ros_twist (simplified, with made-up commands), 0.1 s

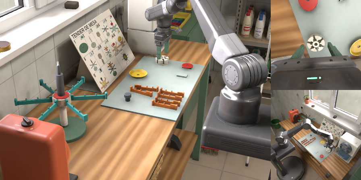R 509 -504 62, 0 0 -100, 13 99 0, 83. Base. Camera 2 1255 859, 31 -82 -49, -94 -35 1

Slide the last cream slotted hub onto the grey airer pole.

twist: {linear: {x: 0.004, y: -0.003, z: -0.020}, angular: {x: 0.00, y: 0.00, z: 0.00}}
gripper: {position: 0.083}
cmd_vel: {linear: {x: 0.000, y: 0.000}, angular: {z: 0.00}}
